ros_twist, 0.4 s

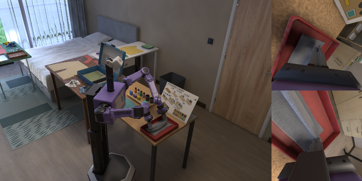R 407 71 878, 39 -34 -85, 49 -71 51, 4. L 521 240 880, 48 -21 -85, 84 -15 52, 5. Base. Camera 714 -1452 2207, -25 82 -51, 96 29 1

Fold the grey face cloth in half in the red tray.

right_twist: {linear: {x: 0.002, y: -0.004, z: -0.030}, angular: {x: 0.00, y: 0.06, z: 0.07}}
right_gripper: {position: 0.001}
left_twist: {linear: {x: 0.005, y: -0.003, z: -0.030}, angular: {x: 0.07, y: 0.05, z: -0.07}}
left_gripper: {position: 0.000}
cmd_vel: {linear: {x: 0.000, y: 0.000}, angular: {z: 0.000}}
